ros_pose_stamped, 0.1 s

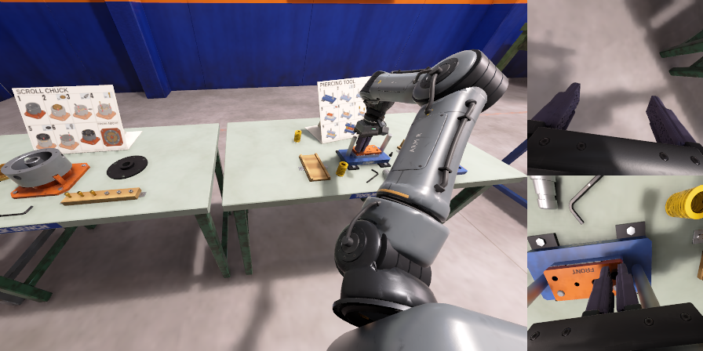R -37 -823 956, -1 0 -100, 89 46 -1, 11. L 503 96 635, 23 -25 -94, -36 -92 16, 94. Base. Head -73 43. Camera 184 -79 1396, 21 -70 -68, -96 -29 0
right_pose: {position: {x: -0.0366, y: -0.8226, z: 0.9558}, orientation: {x: -0.521, y: -0.853, z: 0.002, w: 0.003}}
right_gripper: {position: 0.0106}
left_pose: {position: {x: 0.5029, y: 0.0956, z: 0.6348}, orientation: {x: 0.970, y: -0.170, z: 0.136, w: 0.105}}
left_gripper: {position: 0.0940}
base: {forward: 0.0000, left: 0.0000, turn_left: 0.000}
head: {pan: -1.278, tilt: 0.752}

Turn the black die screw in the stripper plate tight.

right_pose: {position: {x: -0.0367, y: -0.8227, z: 0.9558}, orientation: {x: -0.698, y: -0.716, z: 0.000, w: 0.001}}
right_gripper: {position: 0.0000}
left_pose: {position: {x: 0.5030, y: 0.0957, z: 0.6349}, orientation: {x: 0.970, y: -0.170, z: 0.136, w: 0.105}}
head: {pan: -1.276, tilt: 0.752}
